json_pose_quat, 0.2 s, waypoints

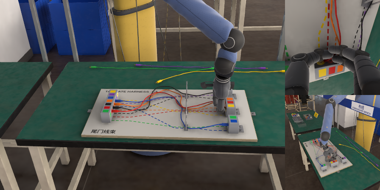R 878 -316 46, -26 25 -93, -66 66 36, 0, tips 0 -9 159, 15 -2 157, -15 10 162. Base. Camera 1669 -1313 882, -69 50 -52, 62 78 -6
{"arm": {"position": [0.878, -0.316, 0.046], "rotation": [0.073, 0.374, -0.909, -0.168], "gripper": 0.000, "thumb": [0.000, -0.009, 0.159], "index": [0.015, -0.002, 0.157], "middle": [-0.015, 0.010, 0.162]}, "base": [0.000, 0.000, 0.000]}

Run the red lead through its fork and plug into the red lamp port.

{"arm": {"position": [0.886, -0.304, 0.050], "rotation": [0.069, 0.386, -0.904, -0.169], "thumb": [0.000, 0.002, 0.151], "index": [0.015, -0.005, 0.155], "middle": [-0.015, -0.003, 0.154]}}
